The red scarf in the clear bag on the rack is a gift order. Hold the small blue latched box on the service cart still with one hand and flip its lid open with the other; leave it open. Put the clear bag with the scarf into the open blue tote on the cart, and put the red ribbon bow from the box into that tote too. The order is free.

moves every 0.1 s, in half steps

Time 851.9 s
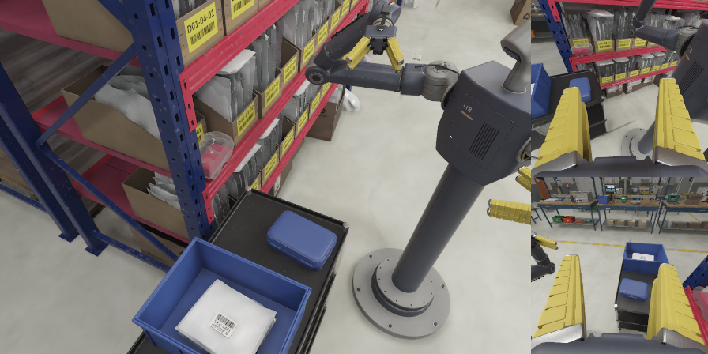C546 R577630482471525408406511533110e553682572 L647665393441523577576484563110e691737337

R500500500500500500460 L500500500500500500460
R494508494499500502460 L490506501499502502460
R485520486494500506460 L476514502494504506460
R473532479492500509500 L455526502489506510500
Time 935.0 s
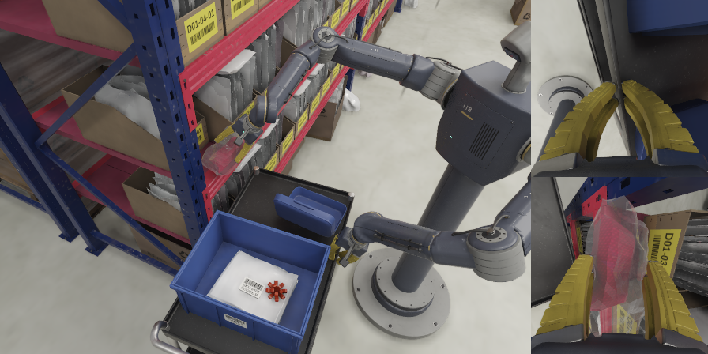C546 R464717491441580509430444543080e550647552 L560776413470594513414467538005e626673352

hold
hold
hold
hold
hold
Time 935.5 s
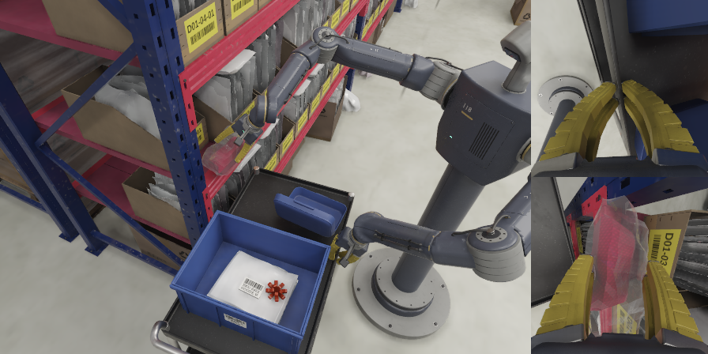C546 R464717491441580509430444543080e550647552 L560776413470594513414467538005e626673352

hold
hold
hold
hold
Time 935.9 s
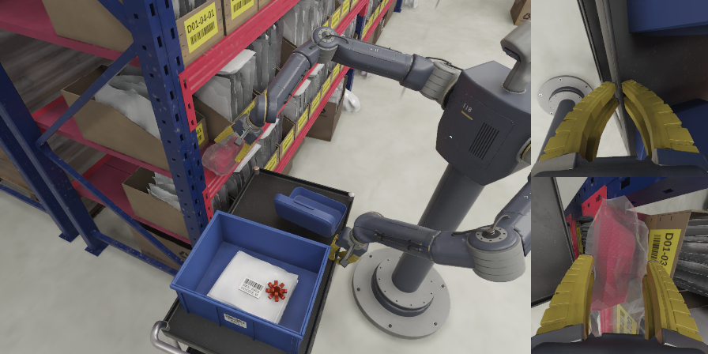C546 R464717491441580509430444543080e550647552 L560776413470594513414467538005e626673352

hold
hold
hold
hold
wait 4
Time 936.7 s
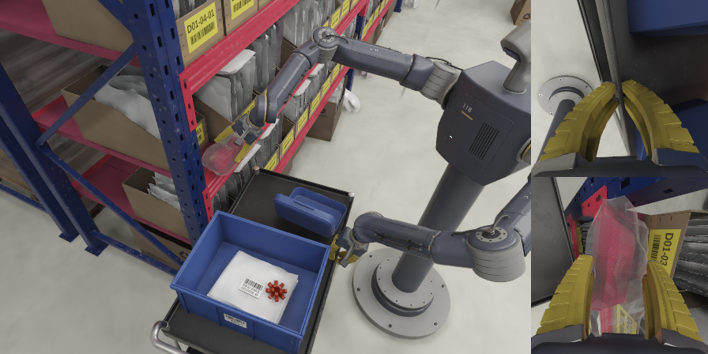C546 R464717491441580509430444543080e550647552 L560776413470594513414467538005e626673352

hold
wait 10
R516492481497500501490
R530486460496500500500
R544476437493500500500
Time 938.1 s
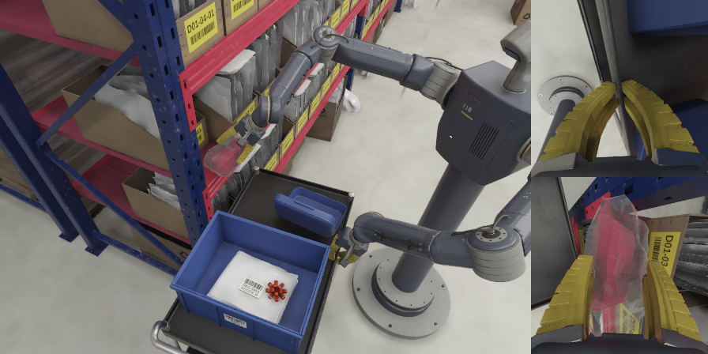C546 R467715487441580507430444544080e550645551 L560776413470594513414467538005e626673352

R552472424491500499500e503470467
R550468414491500499500e503468455
R542468404489500498500e502474445
R530472397487500499500e500484437
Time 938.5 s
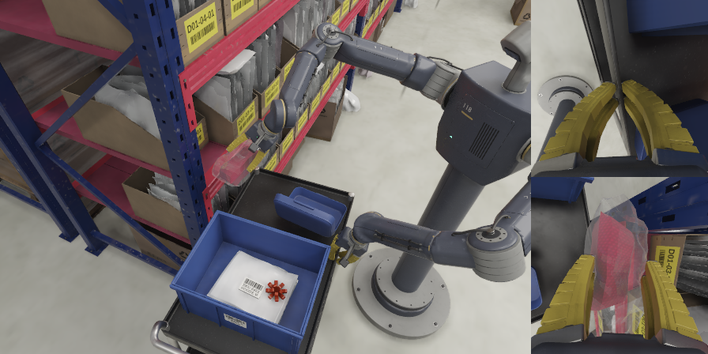C546 R477709468441581502430448548076e551640542 L560776413470594513414467538005e626673352

R519474393487500499507e500492433
R508480391484498500500e500500428
R501486392481498501500
R498492392481498501500
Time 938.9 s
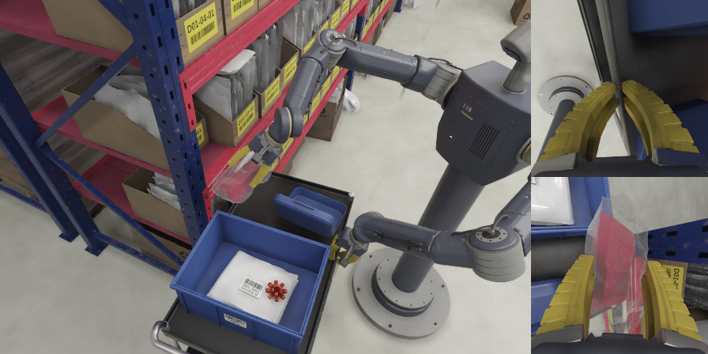C546 R480704445442581492429454554078e550639526 L560776413470594513414467538005e626673352

R497494390478500501504
R496496389478500501500
R495500390478498501500e507526425
R496502389478498501500e510530423
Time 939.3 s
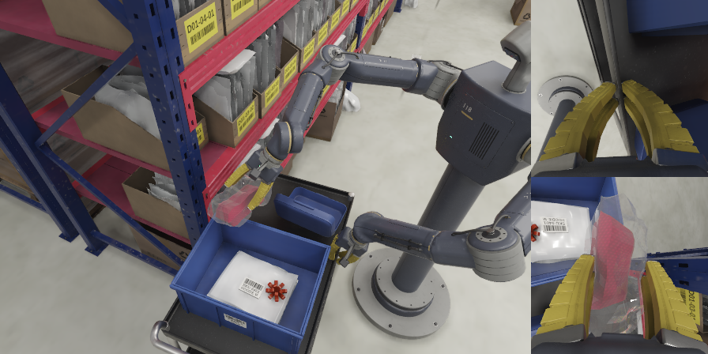C546 R479704420442579480429463560077e551645509 L560776413470594513414467538005e626673352

R497502387478498501500e514536420
R497510387478498501500e517542415
R499522391478500501500e521548417
R499552418485500503500e518556434
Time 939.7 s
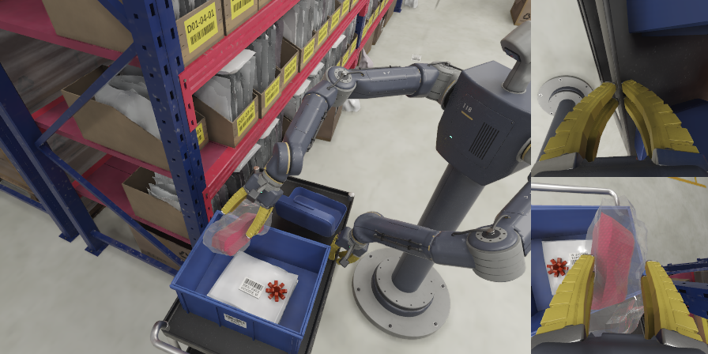C546 R479706396443575467428473564077e555654490 L560776413470594513414467538005e626673352

R499582446489500503500e513562454
R497600473e507566472
R496606486e506568478
R496602495e507564481
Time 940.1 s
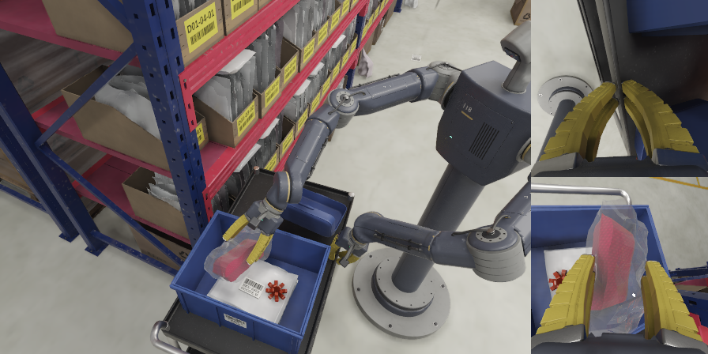C546 R478726388442573464429476566077e557668482 L560776413470594513414467538005e626673352

R498592496
R498572496
R498554499
R500542500
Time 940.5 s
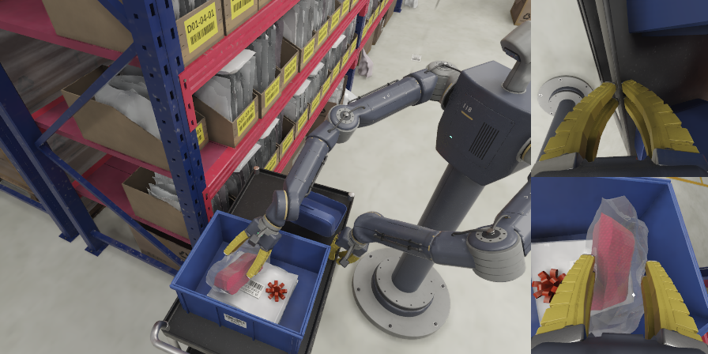C546 R478743387442573464429476566077e560680478 L560776413470594513414467538005e626673352

R500534500
R500522500
hold
hold
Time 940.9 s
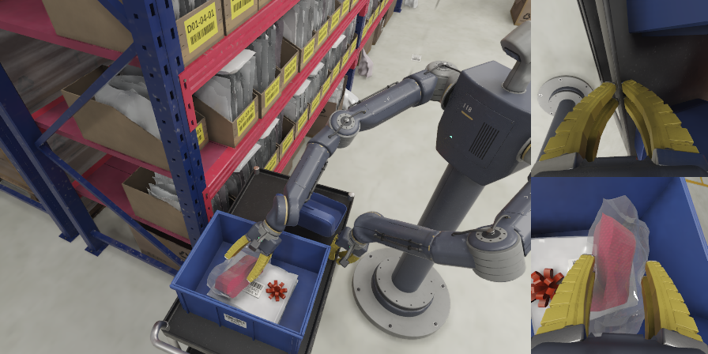C546 R478747387442573464429475565077e561683477 L560776413470594513414467538005e626673352

hold
hold
hold
hold
R501508503500500500534
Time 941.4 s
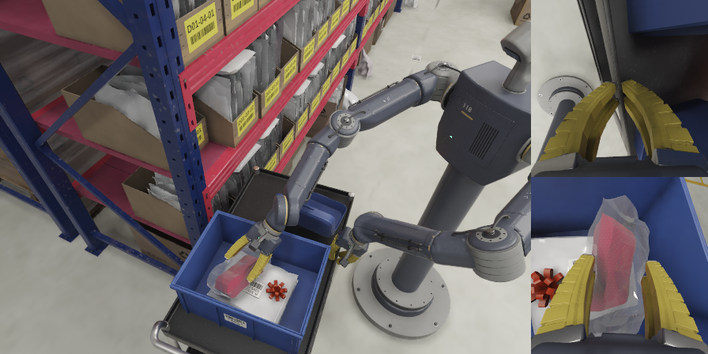C546 R478747387441573464429475565077e561683477 L560776413470594513414467538005e626673352

R501512503
hold
hold
hold
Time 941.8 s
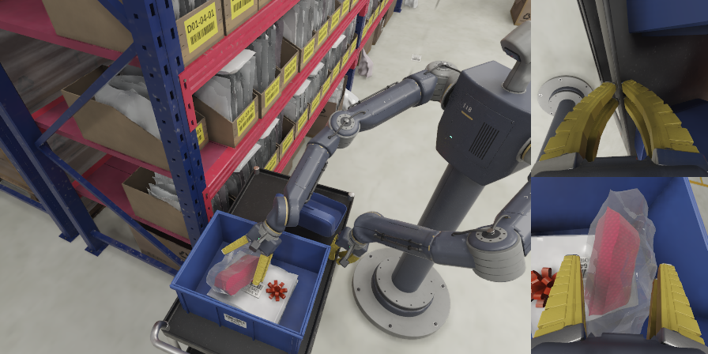C546 R478748387441573464429475565110e561684477 L560776413470594513414467539005e626673352

R502500501
R507484504
R513466510
R518450513e476444537
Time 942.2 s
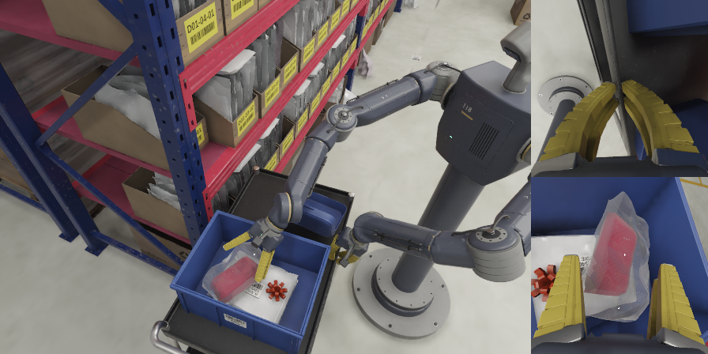C546 R480744388441572464429475565110e558680480 L560776413470594513414467539005e626673352

R524442514e478434538
R528428519e479428543
R533416524e481422549
R537410524e486420548
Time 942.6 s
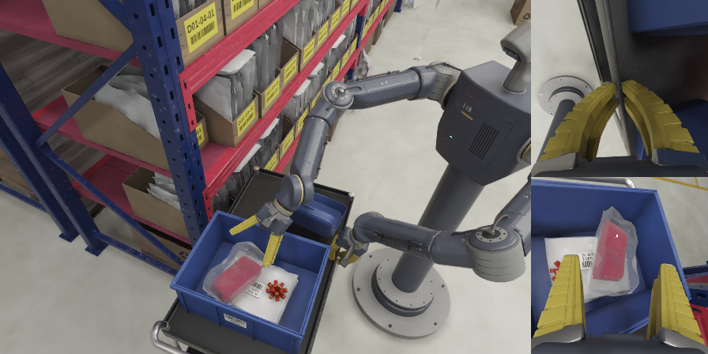C546 R486727393441572464429475566110e554664490 L560776413470594514414467539005e626673352

R538408522e493422544
R536412521e497428540
R532418521e500436535
R526438515e504452525
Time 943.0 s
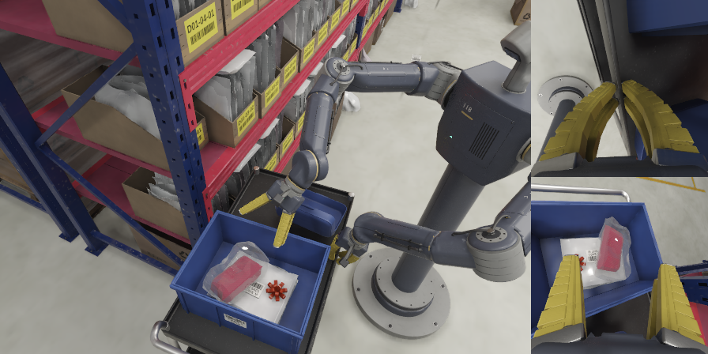C546 R494709397441572464429475566110e553649499 L560776413470594514414467539005e626673352

R516458509e503468515
R509480505
hold
hold
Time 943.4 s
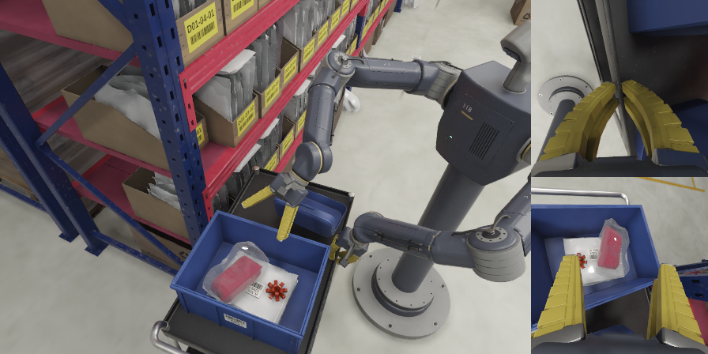C546 R495705398442573464429475565110e553644501 L560776413470594514414467539005e626673352

hold
hold
hold
hold
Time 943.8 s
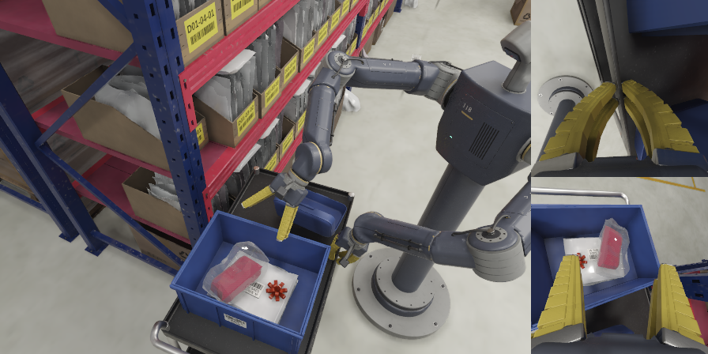C546 R495705398442573464429475565110e553644501 L560776413470594513414467538005e626673352

hold
hold
hold
hold
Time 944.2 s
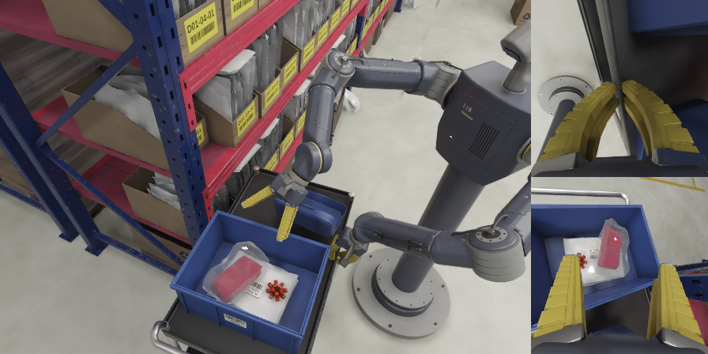C546 R495705398442573464429475565110e553644501 L560776413470594513414467538005e626673352

hold
R502500517498502499500 L498500496
R504498537497504498500 L495500488
R503496562497508498500 L491500476
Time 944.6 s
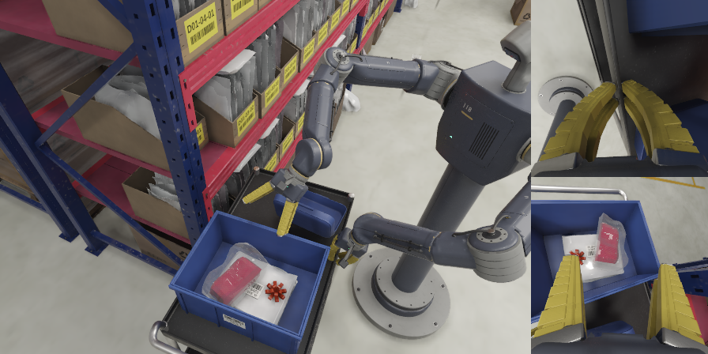C546 R496705404441573464430477567110e553643505 L559776412470594514414467539005e626673352

R506496577496510495500 L485500466
R508498590496512495500 L479500453
R507498599496512495500e495476588 L475500444500500500500
R509496600494512494500 L474500434500498500500
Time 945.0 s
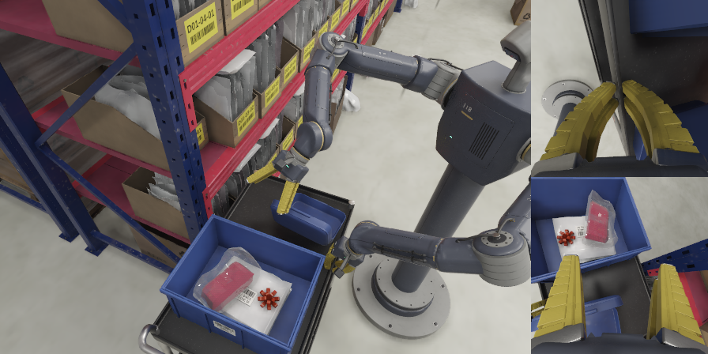C546 R498704424440573466435481574110e551639523 L555776402471595514415467541005e628673350

R508496602494514494500 L471500430502496501500
R508498602496514495500 L471500427501494503500
R508498602497514494500 L467500425e512504488
R508496602495514493500 L468500428
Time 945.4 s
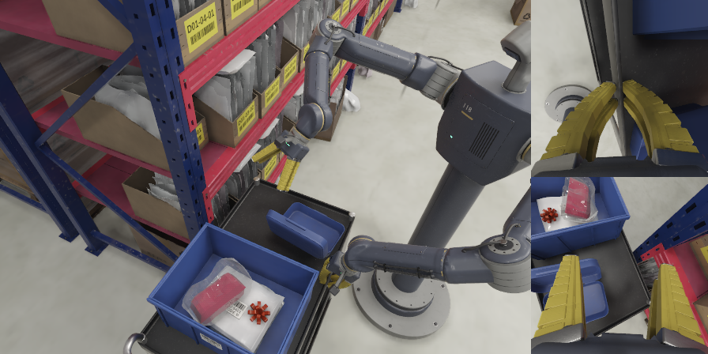C546 R500704446440574469443487581110e552637543 L549776389470594514415467541006e631674347

R507496599496512495500 L471500434500492500500
R507498592496512495500 L476502446
R505500582496512495500 L482502459
R505498563498508496500 L487502474
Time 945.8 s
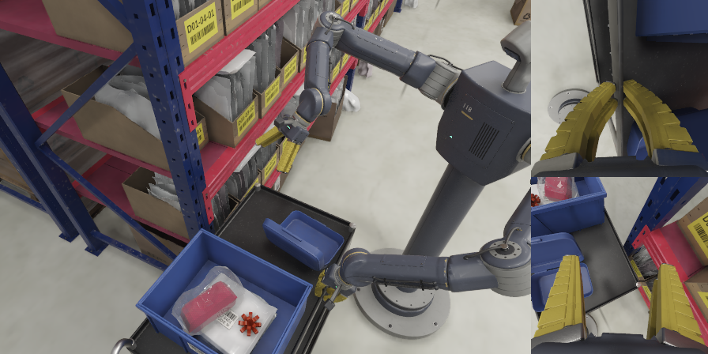C546 R501703465440574471450492586110e555638562 L544776378470594514415467541007e632677346

R504498541499506497500 L491502483502492501500
R501500522 L496502491
hold
L498502499
